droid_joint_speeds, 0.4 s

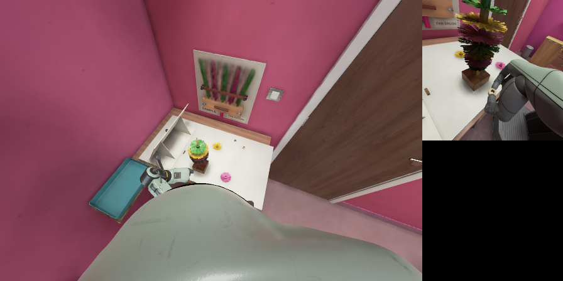R joints -32 0 101 -42 -111 129, 470 63 126, 33 -6 -94, -20 -98 0, 6, tips 23 37 128, 24 71 130, 8 54 76, -14 51 68. Torso joints 803. Base. Head -14 55. Camera 99 -18 973, 56 -14 -82, -24 -97 0

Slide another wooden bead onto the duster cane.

[-0.04, -0.28, 0.84, -0.08, 0.05, -0.91, 1.00, 0.000, 0.000, 0.000, 0.000, 0.000, 0.000, 0.000, 0.000, 0.000, 0.000, 0.000, 0.000, 0.000, 0.000, 0.000, 0.000, 0.00, 0.00]
